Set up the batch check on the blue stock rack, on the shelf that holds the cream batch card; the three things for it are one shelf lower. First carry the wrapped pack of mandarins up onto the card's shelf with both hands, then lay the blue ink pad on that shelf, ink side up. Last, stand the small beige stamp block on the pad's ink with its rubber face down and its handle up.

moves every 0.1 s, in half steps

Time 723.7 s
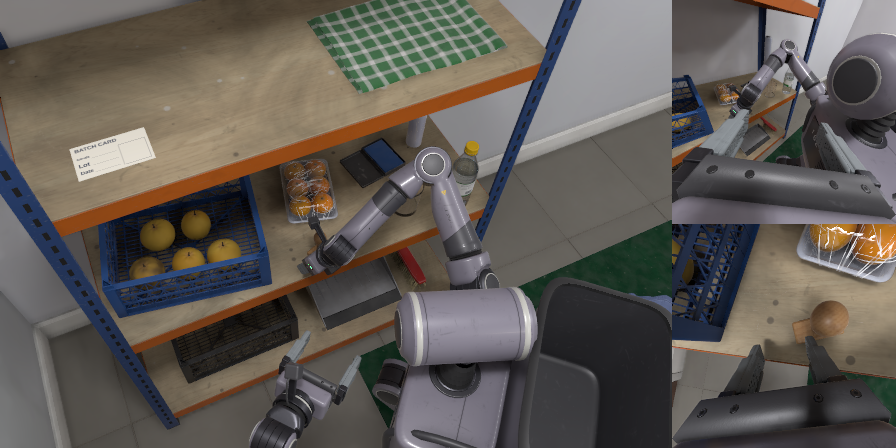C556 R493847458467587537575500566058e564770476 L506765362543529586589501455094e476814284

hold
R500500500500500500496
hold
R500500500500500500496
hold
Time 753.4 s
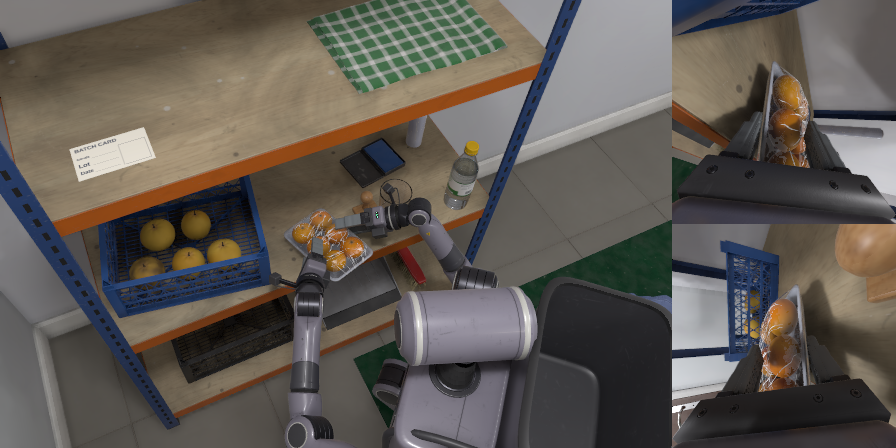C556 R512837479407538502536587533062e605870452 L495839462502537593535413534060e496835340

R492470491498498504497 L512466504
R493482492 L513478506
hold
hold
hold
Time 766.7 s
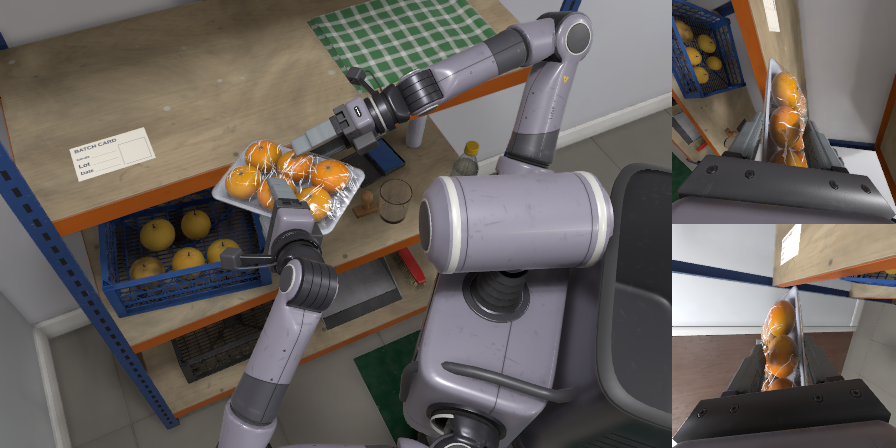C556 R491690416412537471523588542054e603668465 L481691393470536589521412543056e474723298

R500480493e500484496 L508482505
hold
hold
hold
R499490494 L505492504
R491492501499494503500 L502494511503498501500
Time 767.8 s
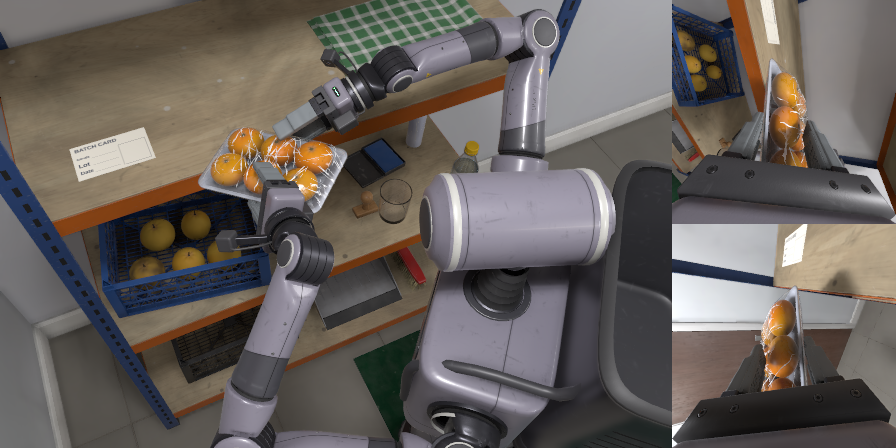C556 R482691426416538461519587545054e593679478 L474692403461536585516412545056e475719305

R435504581498488504500 L450502588504492502500
R437504582498492504500 L450502588504494502500
R441506577498494504500 L453502584
R445506575498496504500 L454502583504498502500
R447508574499496503500 L455504581504498502500
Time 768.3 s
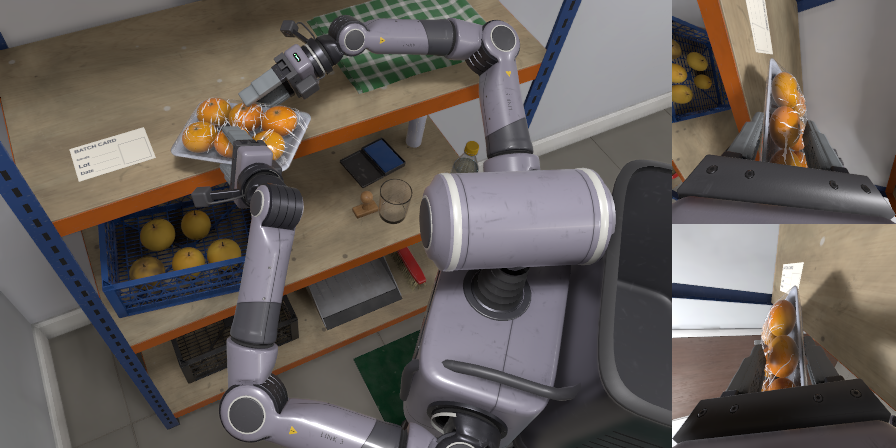C556 R467694446419537455515588545054e580690484 L461695422456536582513412546056e478718321

R448510573 L455504581
R450512572499498503500 L455504581504498502500
R451512569498498501500 L457504577
R455508562e444502485 L462502569
R461506551501498502500e446498481 L469498561505500501500
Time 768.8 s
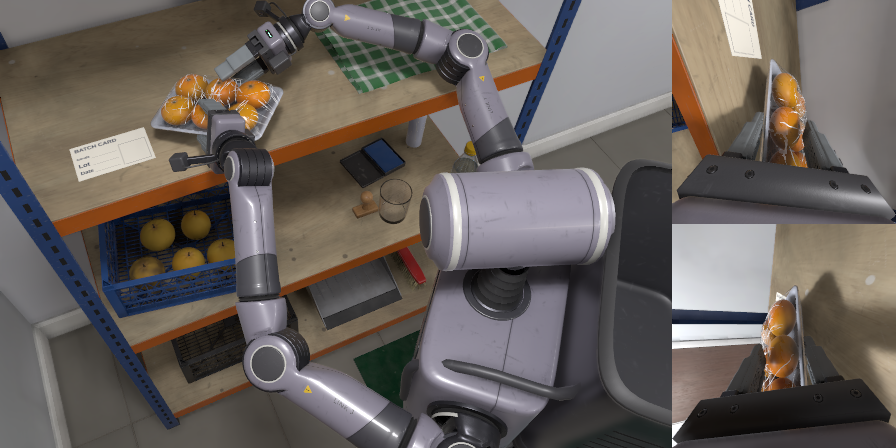C556 R454698466420537453514588545054e566694482 L448699442454536581512412547056e486714337

R472500535501498502500e457500484 L479492543
R482500520 L490490530
R491496505 L499486514504500502500
hold
hold
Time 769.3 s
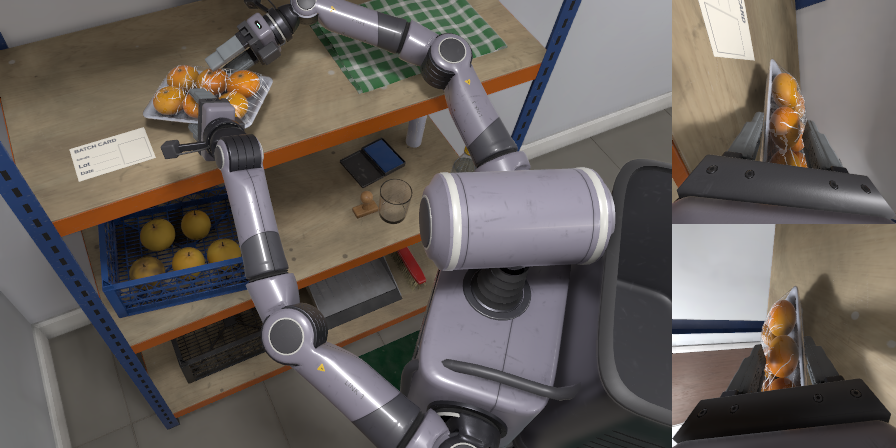C556 R448699475420536453513588545054e559695480 L442701450453536580512412546056e492710344

L505486501
hold
hold
R502502492 L507494500
R502512492 L507504500
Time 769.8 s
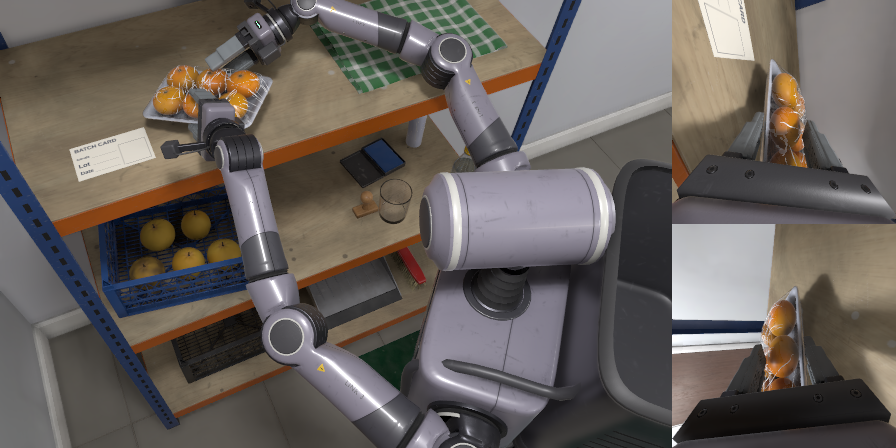C556 R448700475420536453514588545054e560695480 L442701450453536580512412546056e492711344

R502524492 L505516501503502501500
R500530493e507502503 L505524504
R502530492e505498501 L507522503
R504524491e504500502 L507518500
R503518489e504502502 L507510500
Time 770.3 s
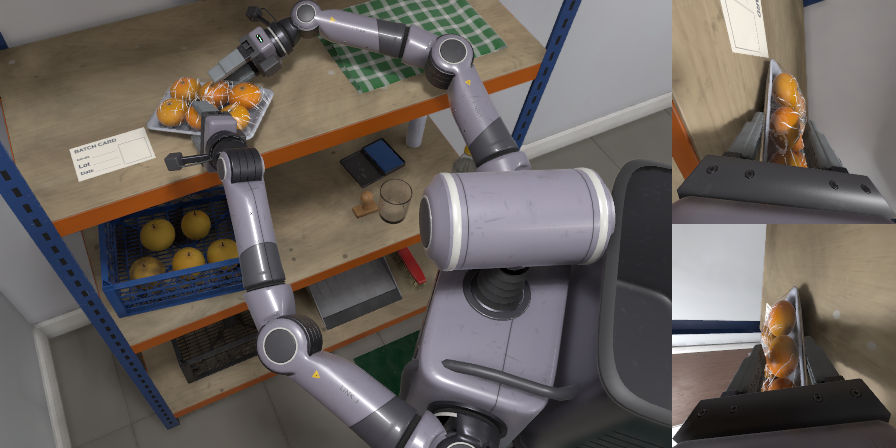C556 R448707475419536453513588545054e561696481 L443709450453536581512412546055e489717342

R501518490e498500501 L505510501
R500514493 L505506504
R500510493 L505502504
hold
hold
L505496504502500499530
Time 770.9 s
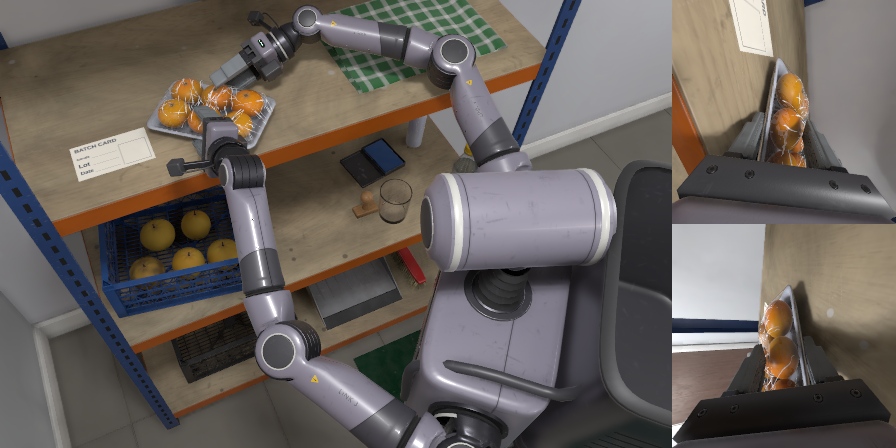C556 R448709475419535453512588545054e562697481 L443711450453535581513412546055e489719341

R500506493 L505492504
L505486504
R500502493 L502490499
L498502489
R499502494 L497500483
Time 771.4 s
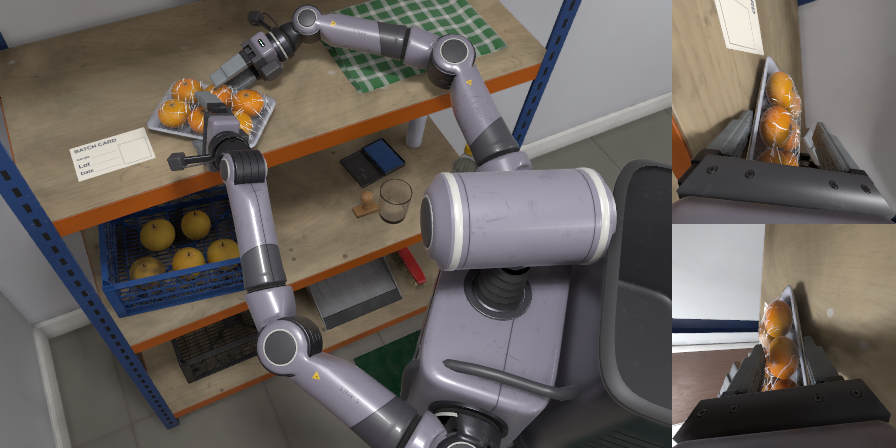C556 R448709475419535453512589545054e562697481 L443708451453533582514411544084e489717342

R496502498 L496498477
R493502504 L493498474496500498500
R488500512 L493498476
R485500518 L494498483
hold
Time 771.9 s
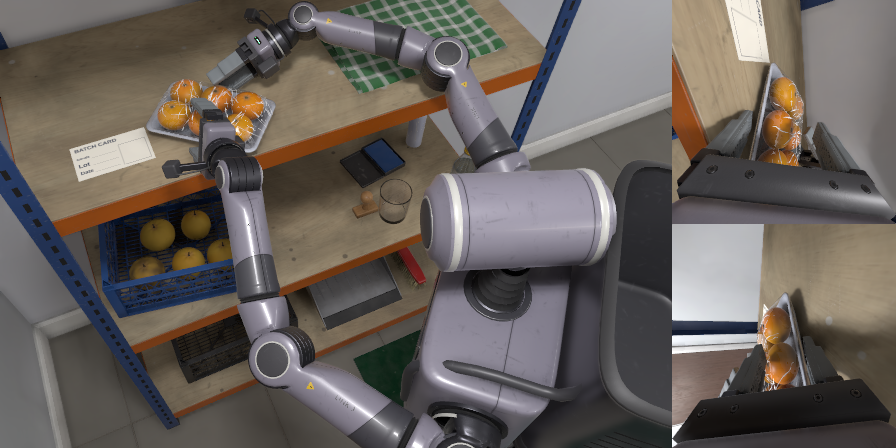C556 R447709477420536452513588545053e558697480 L442708446453535581513412545085e486718338

R499500503 L501498497
L500498500
hold
hold
hold
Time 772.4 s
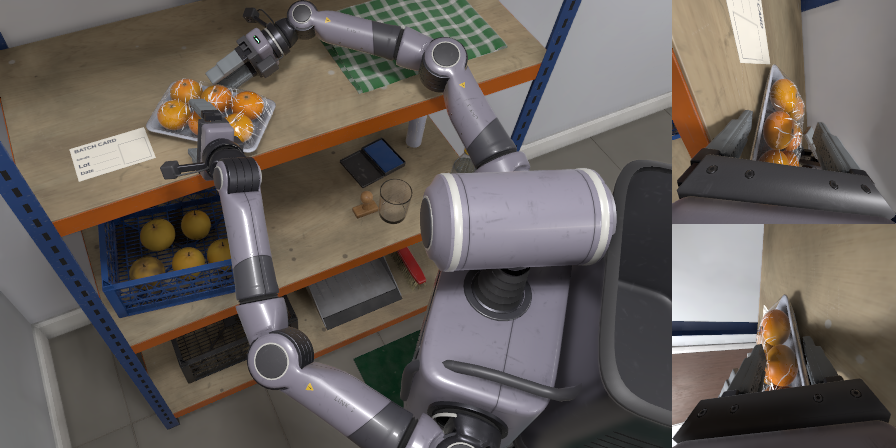C556 R446709477420536452513588545053e558697480 L442708446453535581513412545085e486718338

R500498500500500500530 L506500494500500500497
L512500486500500500496
R500494500 L522502475
R500492500 L529502466500500500497
R501492502 L534504463
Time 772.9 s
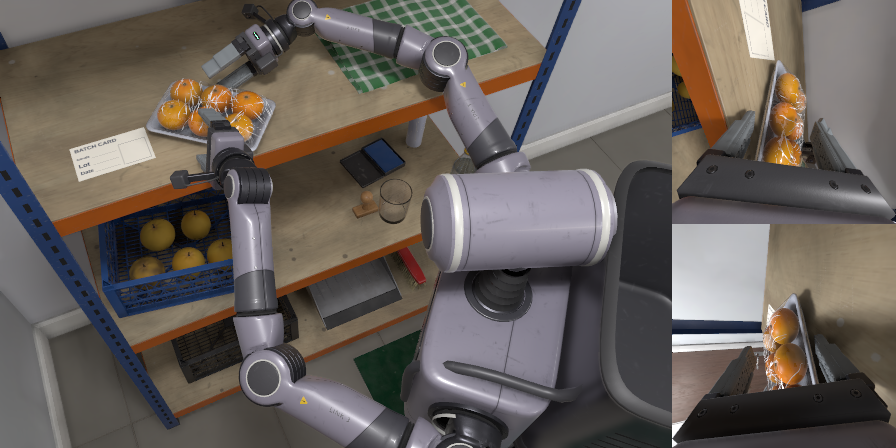C556 R446706476420535452512589545082e558696479 L447707439453534581513411544078e483721333

R503512517 L532508467497500499497
R505508525 L527516479
R510506532 L519520484500500500497
R515498537 L509524492
R522488540 L506526499500500500497
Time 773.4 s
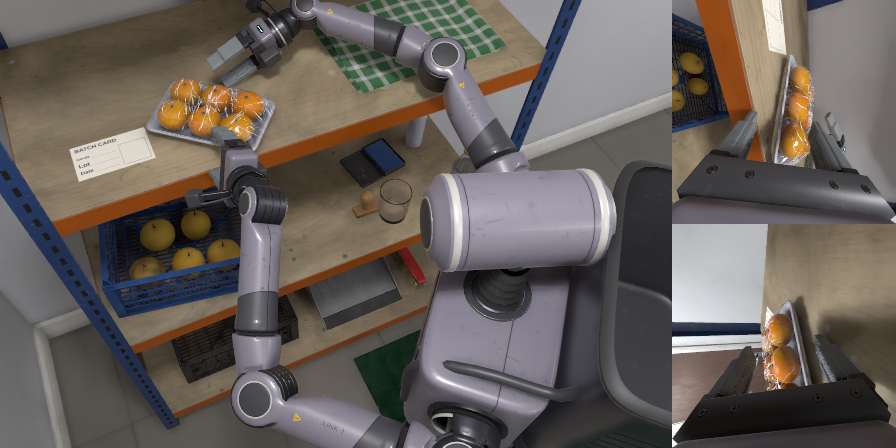C556 R448706480420535452512589545083e557697479 L452711435453535581513411545072e480727326

R531476540 L502520508
R537468534502500496500 L499512514500500500497
R543468525505500490500 L496506524
R546474514507500484500 L491504536500500500497
R550488502510502478500 L488504549
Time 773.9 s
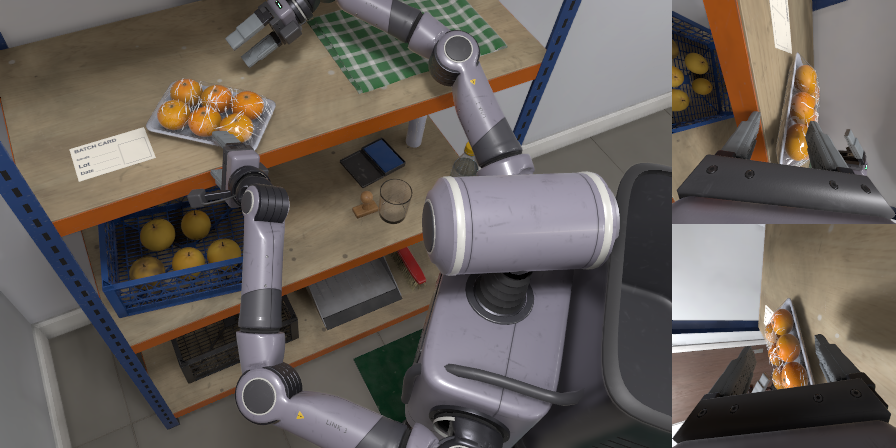C556 R460698487423544454520585549083e562693480 L452714436452537579511413548065e482727329

R557500494513502471500 L484502563
R564506482514502466500 L482502574
R471514525493500509500 L495510515500500500500
hold
L489510513
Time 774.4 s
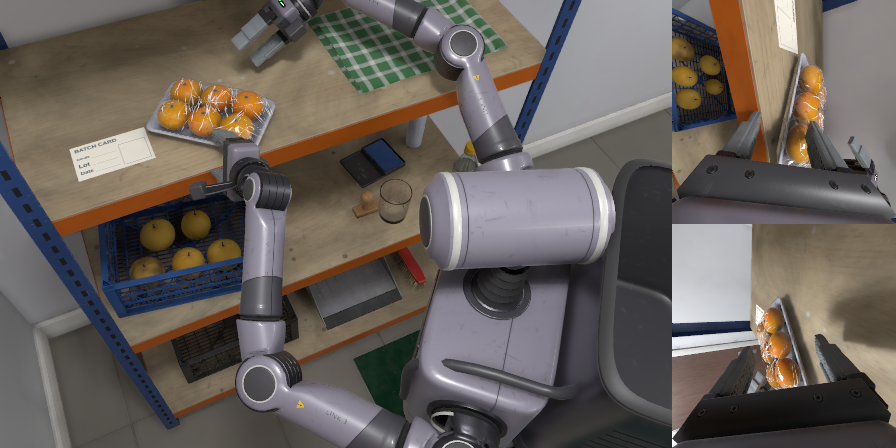C556 R461699488425548456524583550083e565690479 L453714436451544575507416554064e482723330

R499490494
L491506512
L493506511
R496504505 L492506510
L493506509
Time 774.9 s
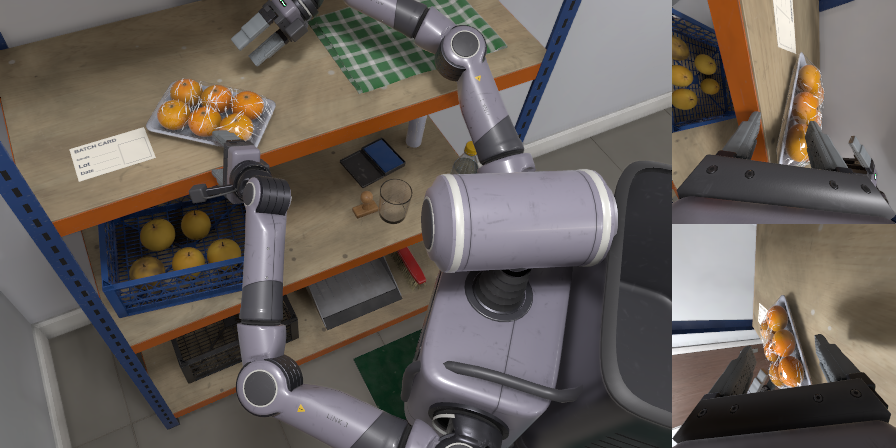C556 R462698487424548456523583550083e564690479 L453714436451542577508415552063e482725330

L495504508
L496504505503502501503
hold
L497502502
L498502501
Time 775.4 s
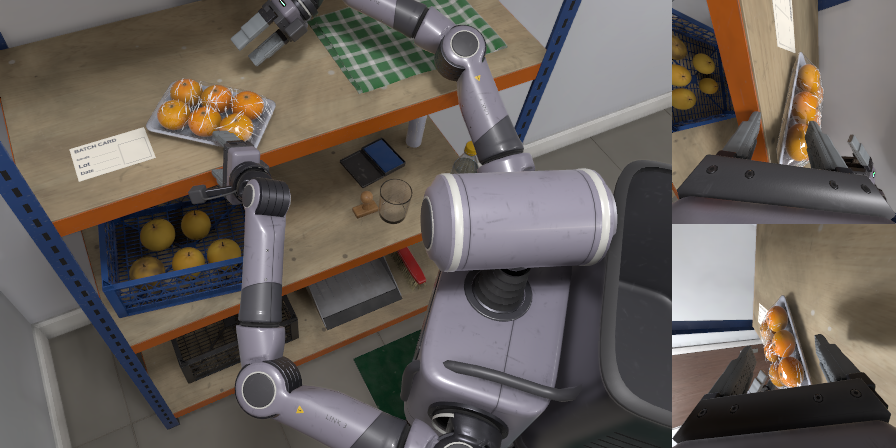C556 R461698487424548456523584550083e565690479 L453714436452541578509414551066e482725329

L498502501503500501496
R510500497501500495500 L501498495504502502496
R523500491505500490500 L503498489507504503500
R543500481509500480500 L502496485509504504496
R561500470512502474500 L502496485508504502496
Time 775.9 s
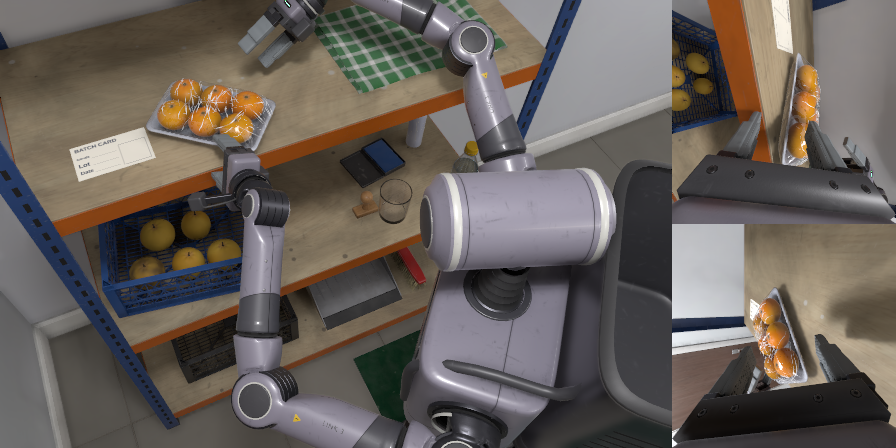C556 R467699485429557458532579553083e568687479 L453714434453536581512412546062e481728326

R575500457515504467500 L501496490505502501500
R586504449517504466511e565462491 L502498496
R591508441517504466500e567468490
R591512438515504467500
R592514435516504469500 L500500500500500500496
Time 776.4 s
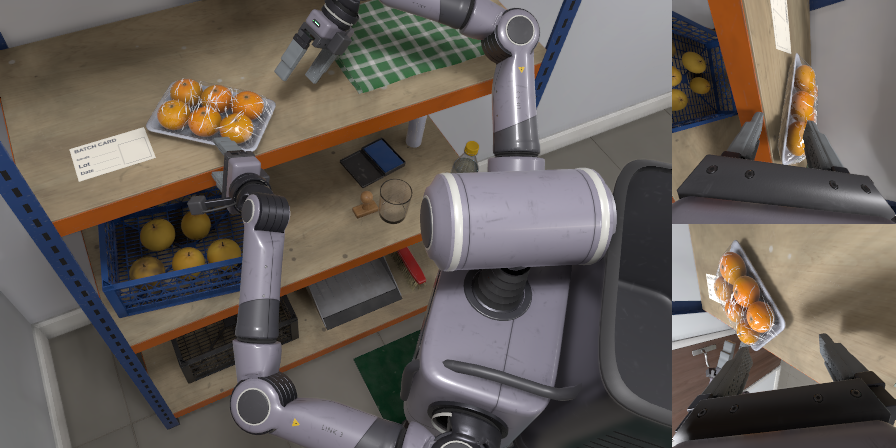C556 R490701471447580471554558562094e585678477 L453714433453534581513411544053e480729324

R594520434515504470500
R595526436514504473500 L500500500500500500496
R592532440513502476500
R594538443514502477500e554504493 L500500500498500501496
R594544446511500479500 L500500500
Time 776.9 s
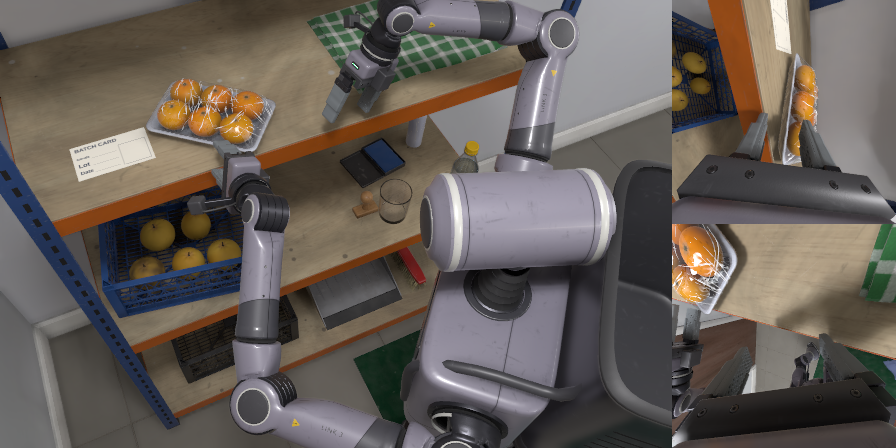C556 R514709456465592485566536566094e601675474 L453714433453534581513412545045e480729324

R593552453509498480500 L500500500500500500496
R592558459509498483500
R590562463508496486500 L500500500500500500496
R588564468509496488500
R584564473507494489500 L500500500500500500496
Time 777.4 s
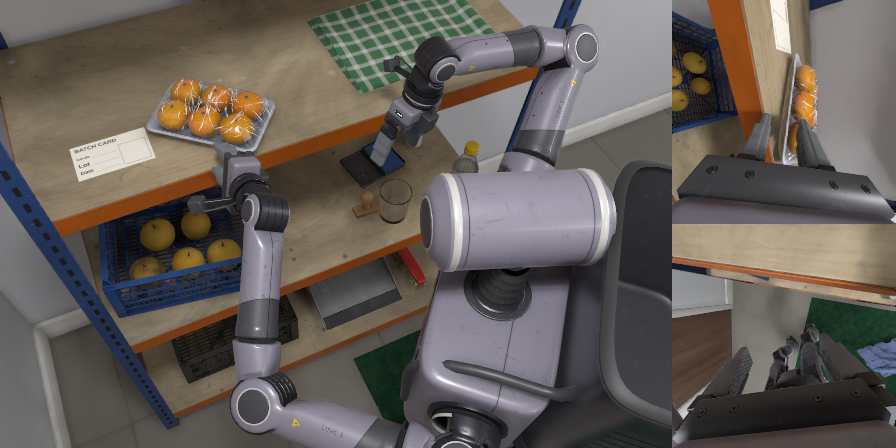C556 R538725446477597493568522570094e615684476 L453714433453534581513412545033e480729324

R575562478505494490500e528574527
R558548484502496492500e514570527 L500500500500500500496
R539532491501496495500
R519516496 L500502500500500500496
hold
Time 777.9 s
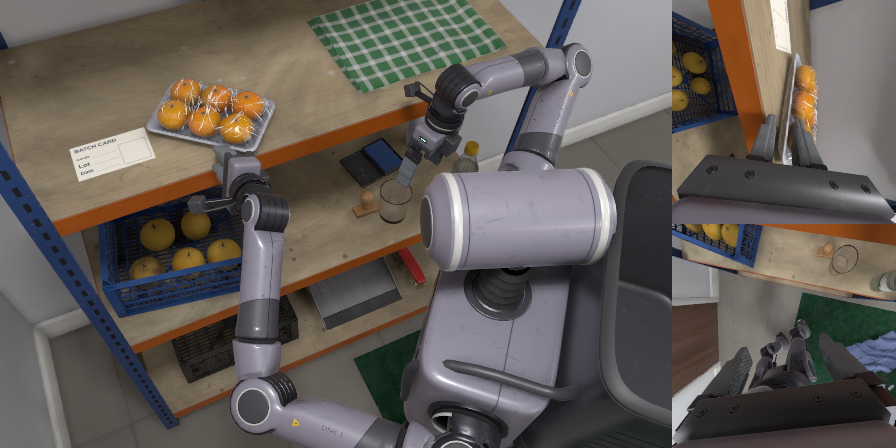C556 R549734443481598494567517572094e619700482 L453714433453534581513412545025e480729324

L498500501500500500496
hold
L500498500500500500496
hold
L500500500500500500495
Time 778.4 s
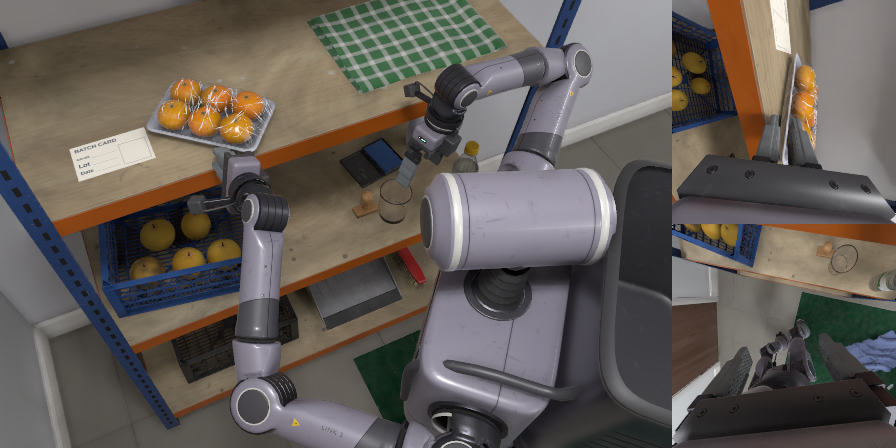C556 R549734443482598494567517572094e619699481 L453714433453534581513412545012e480729324

L499500503
R502500499 L498500508
L496500516
L494502525
L492500530
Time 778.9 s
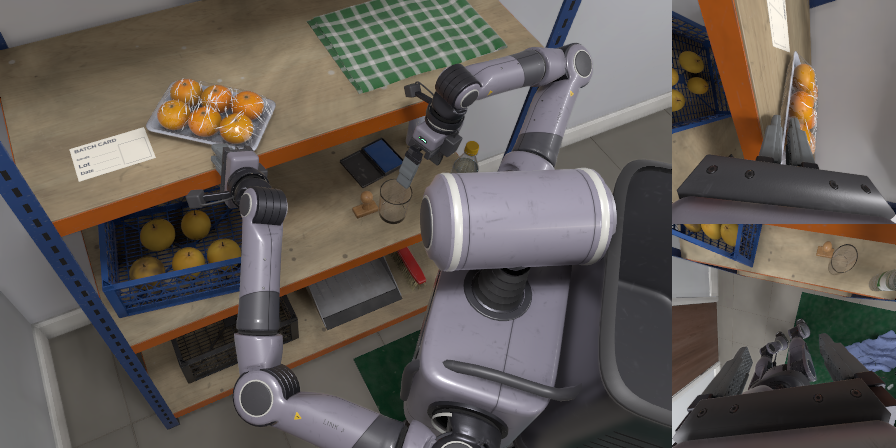C556 R549734443481598494567517572094e619699481 L452714437453535581513412545012e481728327

L491500531
L492500533
L490502534
L489504537
L491508536500500500500
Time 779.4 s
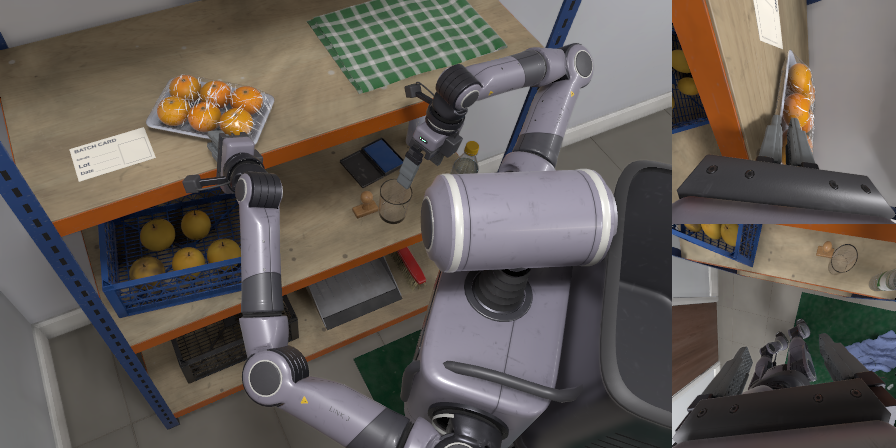C556 R549734443481598494567517572094e619699481 L450713444453534581513411545012e484725334

L497508525
L501506509
L504502488
L506494464
L502478438
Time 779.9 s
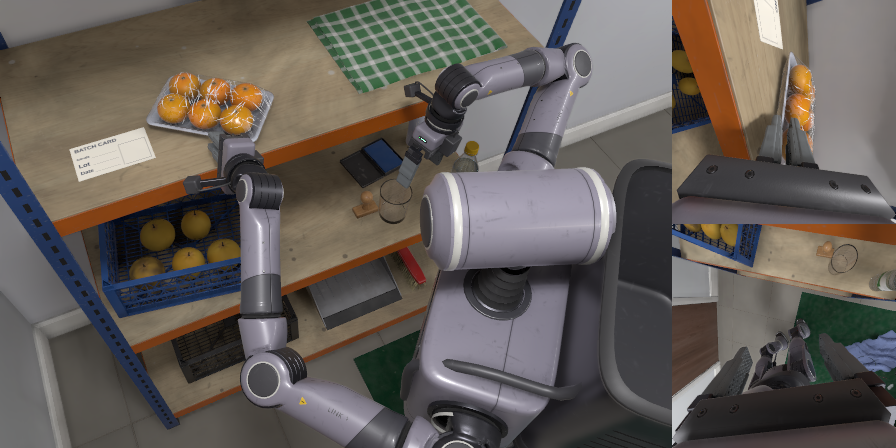C556 R549734443482598494567517572094e619699481 L450712441453534581513411545012e484726333

L497468425
L491464419
L487462417
L482462415
L477464416e481488434
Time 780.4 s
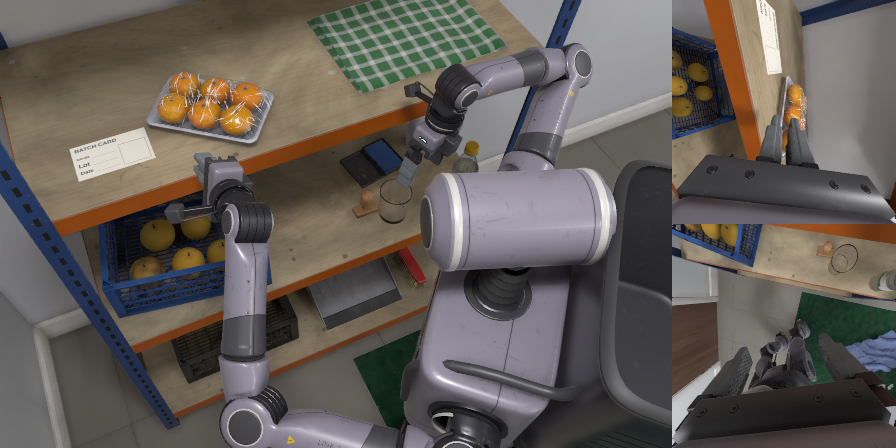C556 R549734443481598494567517572094e619699481 L447703419453534581513411544012e477726317

L474470418e485492432
L468474416e489496434
L467476417e492500437
L469476421
L474480434
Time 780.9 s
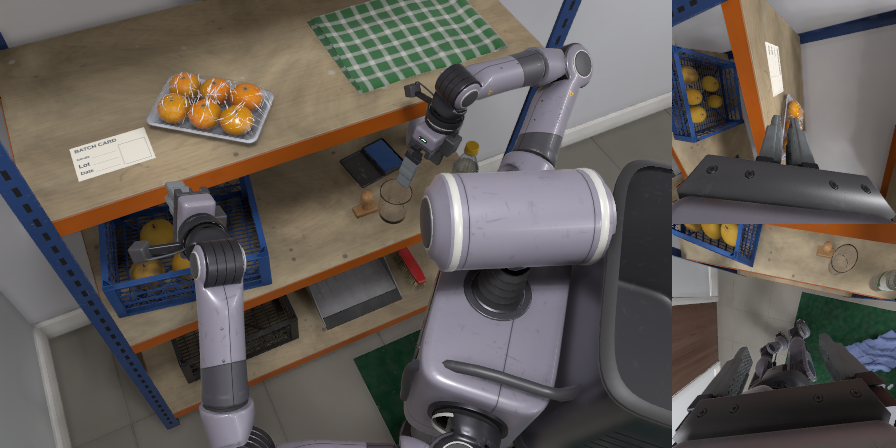C556 R549734443481598494567517572094e619699481 L439696398453534581513411544012e475724300

L480486451
L486492473
L494498490
hold
hold
hold
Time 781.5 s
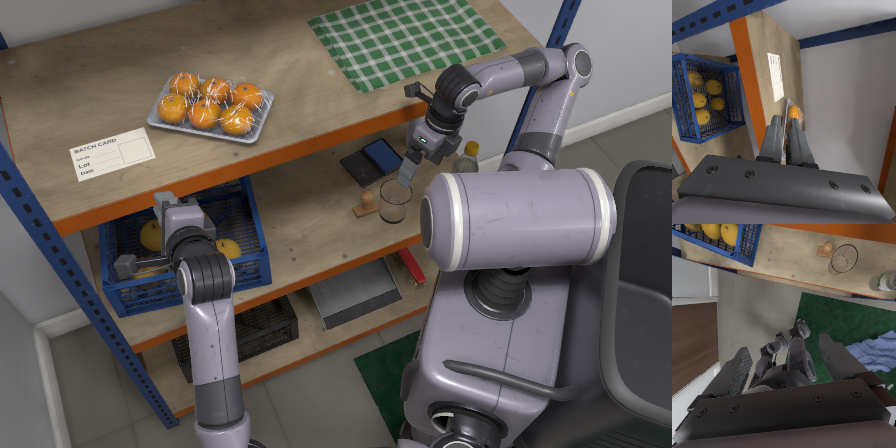C556 R549734443481598494567517572094e619699481 L437694393453534581513411545012e475724296

R500502500 L500504500
R500512500e501508497 L501512502e500510500
R500524500e501522497 L500524500e500522500
R500538500e499536498 L500536500e500536500
R498546501e497546502 L500546500e499546498
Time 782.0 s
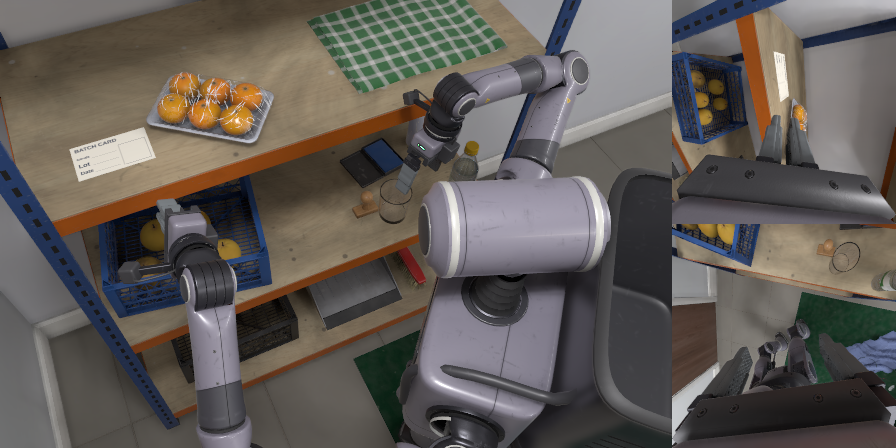C556 R549740443482598494567517572094e619704481 L437701393453534581513411545012e475729295

R500554500e498552504 L500554500e501550497
R501550502e498548504 L498550501e499548498
R500538500e498538501 L500536500e500536500
R500534500e500536500 L501534502e500534500
R500536500e499536498 L500538500e500536500
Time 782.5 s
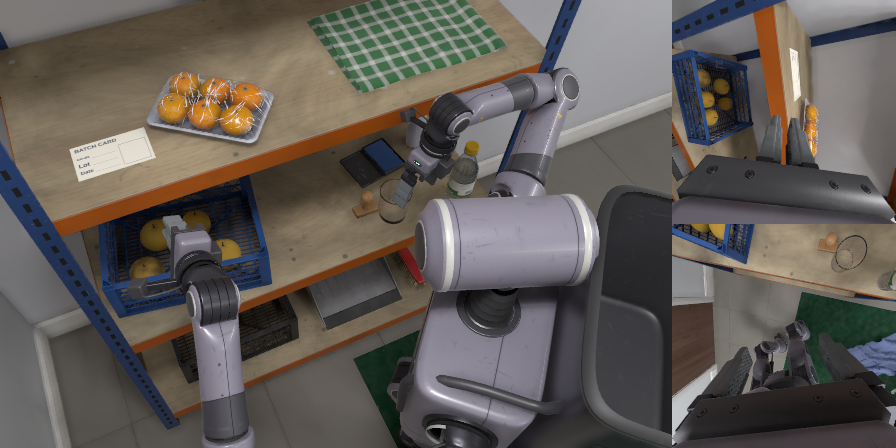C556 R549752443481598494567517572094e618715482 L437712393453534581513411545012e475740295

R500538500e500538500 L500538500e500538500
R500536500e500536500 L500536500e500536500
R500536500e500536500 L500534500e500536500
R500534500e499534498 L500534500e500536500
R500536500e499536498 L500536500e500538500
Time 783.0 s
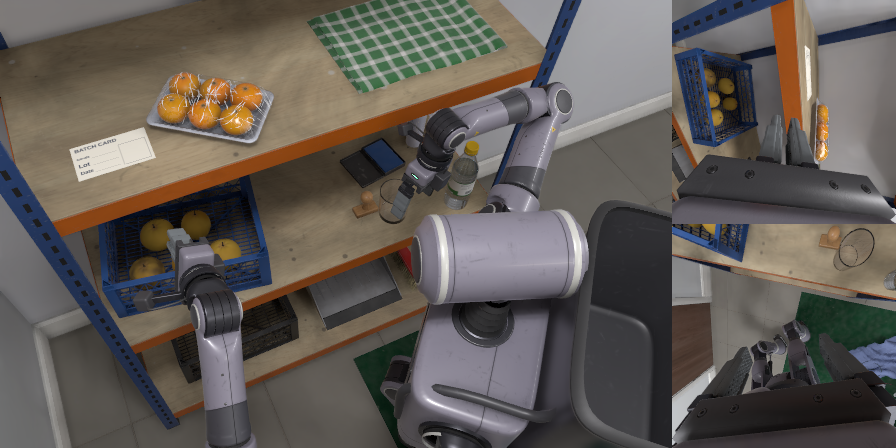C556 R549760443481598494567517572094e618725482 L437721393453534581513411545012e475749295

R500538500e500538500 L500538500e500540500
R500538500e500538500 L500538500e500538500
R500538500e500540500 L500540500e500538500
R500540500e500540500 L500540500e500540500
R500536500e501536497 L500536500e500538500
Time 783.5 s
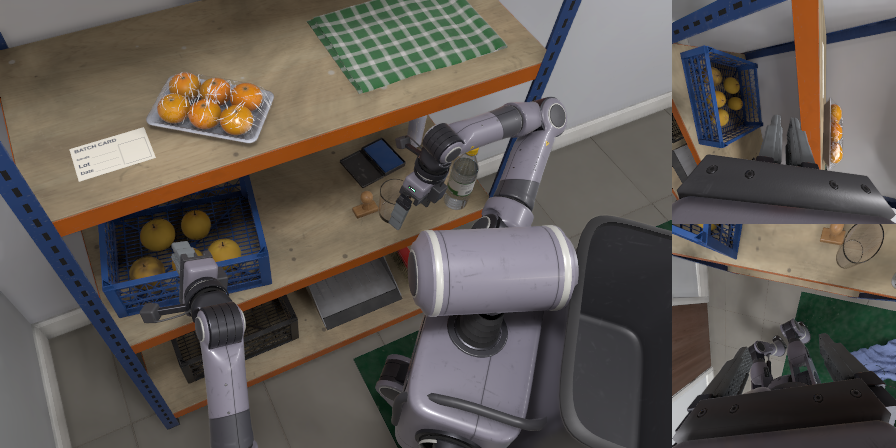C556 R549771443482598494567517572094e618735482 L437732393453534581513411545012e475760295

R500528500e503528493 L500528500e500532504
R500516500e501516495 L500516500
Re501504497
hold
hold
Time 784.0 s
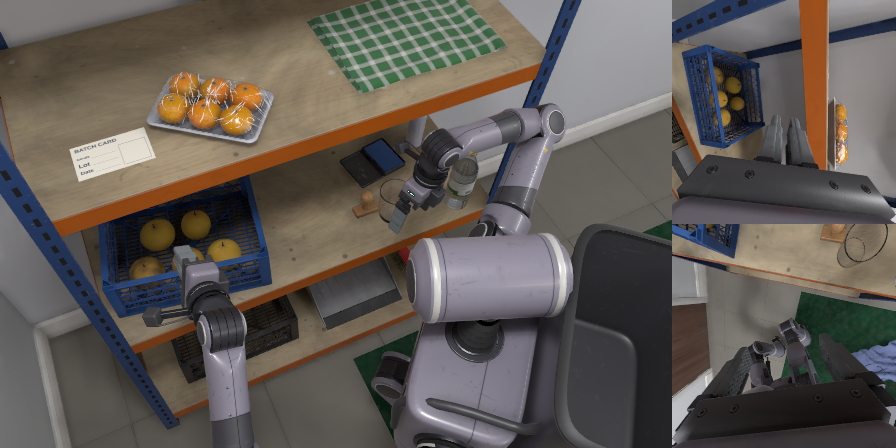C556 R549774443482598494567517572094e619739481 L437734393453534581513411545012e475764296

hold
R501502502
R501508509
R500518519
R498526527499500503500e501554513
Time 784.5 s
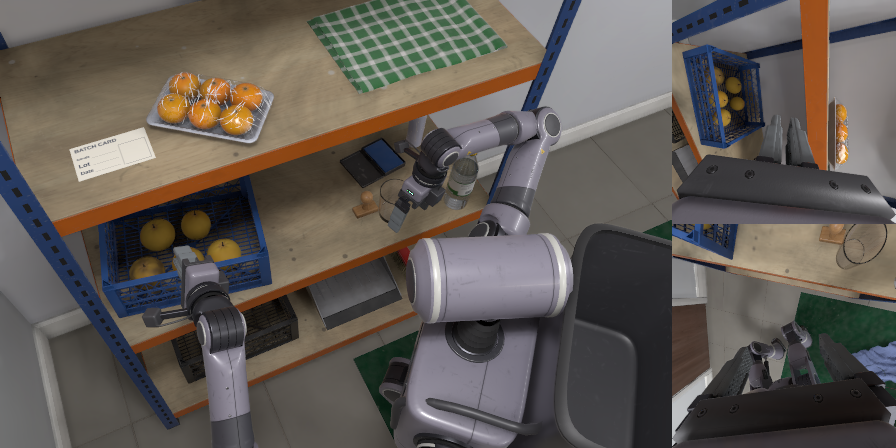C556 R548776446481598494567517572094e618743483 L437735393453534581513411545012e475764296

R497530530500500504500e523528496
R498532532500500504500
R499540540500500504500
R500558558501498509500
R500570574503498512500
